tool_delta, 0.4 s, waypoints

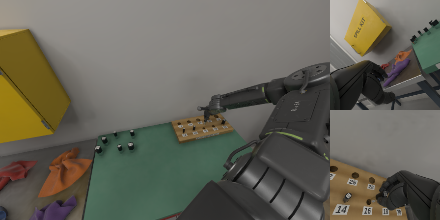R 249 526 549, -2 100 -3, 21 3 98, 9, tips 13 27 104, 20 49 105, 5 48 105, -9 36 47, -18 35 43. L -336 563 -89, -32 87 38, 56 50 -67, 39, tips 13 -14 105, 18 -66 105, 3 -65 105, -11 -65 102, -23 -67 92. Base. Head -40 40. Camera 1463, 0 64 77, 100 0 0

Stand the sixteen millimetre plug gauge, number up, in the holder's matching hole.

R498503530500500500491t500510497i499496499m500492496r501499500l501499501 L500500500499500500499t500500500i500500500m500500500r500500500l500500500 B500500500
